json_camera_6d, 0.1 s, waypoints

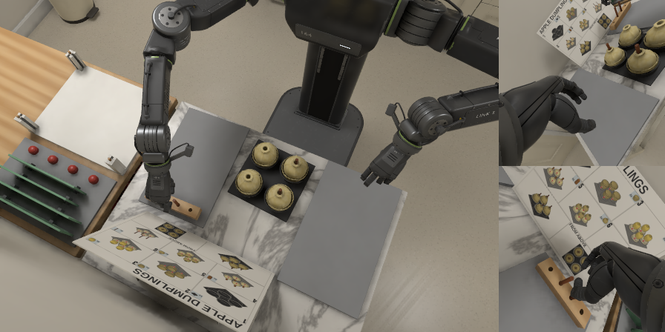R -213 89 959, 5 37 93, -9 93 -36, 10, tips 14 23 91, 15 55 92, 5 37 62, -8 34 55, -18 33 50. L 317 18 898, 5 37 93, 71 -66 23, 39, tips 12 -13 105, 20 -65 106, 5 -65 106, -8 -34 56, -18 -33 50. Base. Camera 1017, -5 -37 -93
{"right": {"position": [-0.213, 0.089, 0.959], "rotation": [0.994, 0.066, -0.083, -0.092, 0.927, -0.364], "gripper": 0.010, "thumb": [0.014, 0.023, 0.091], "index": [0.015, 0.055, 0.092], "middle": [0.005, 0.037, 0.062], "ring": [-0.008, 0.034, 0.055], "little": [-0.018, 0.033, 0.050]}, "left": {"position": [0.317, 0.018, 0.898], "rotation": [-0.700, -0.649, 0.298, 0.712, -0.664, 0.226], "gripper": 0.039, "thumb": [0.012, -0.013, 0.105], "index": [0.020, -0.065, 0.106], "middle": [0.005, -0.065, 0.106], "ring": [-0.008, -0.034, 0.056], "little": [-0.018, -0.033, 0.050]}, "base": [0.000, 0.000, 0.000]}

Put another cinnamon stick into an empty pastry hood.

{"right": {"position": [-0.214, 0.090, 0.962], "rotation": [0.994, 0.069, -0.079, -0.093, 0.926, -0.366], "gripper": 0.010, "thumb": [0.014, 0.023, 0.091], "index": [0.014, 0.055, 0.092], "middle": [0.005, 0.037, 0.062], "ring": [-0.008, 0.033, 0.055], "little": [-0.018, 0.033, 0.050]}, "left": {"position": [0.318, 0.018, 0.898], "rotation": [-0.696, -0.653, 0.300, 0.716, -0.661, 0.222], "gripper": 0.039, "thumb": [0.013, -0.013, 0.105], "index": [0.020, -0.065, 0.106], "middle": [0.005, -0.065, 0.105], "ring": [-0.008, -0.034, 0.056], "little": [-0.017, -0.033, 0.050]}, "base": [0.001, 0.001, 0.000]}
